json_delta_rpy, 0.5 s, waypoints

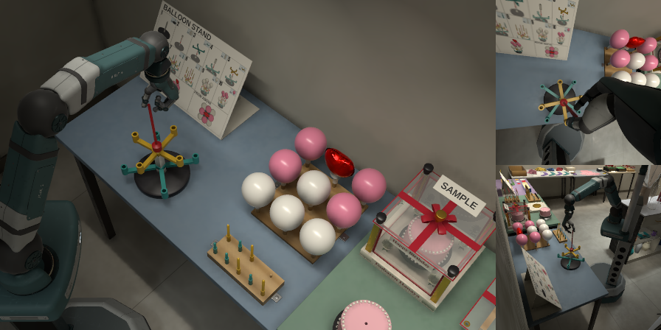R 320 462 340, -60 -6 -80, 79 7 -60, 9, tips 15 30 124, 15 64 125, 7 43 71. Base. Camera 574 -633 1597, 1 58 -82, 100 -1 1

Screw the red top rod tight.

{"arm": {"position": {"x": -4.0, "y": 1.9, "z": -0.4}, "rotation": {"roll": 0.1, "pitch": 0.0, "yaw": 62.6}, "grip": 0.10, "thumb": {"thumb_x": -0.2, "thumb_y": -0.2, "thumb_z": 0.0}, "index": {"index_x": -0.7, "index_y": -0.8, "index_z": -0.1}, "middle": {"middle_x": 0.0, "middle_y": -0.1, "middle_z": 2.4}}}
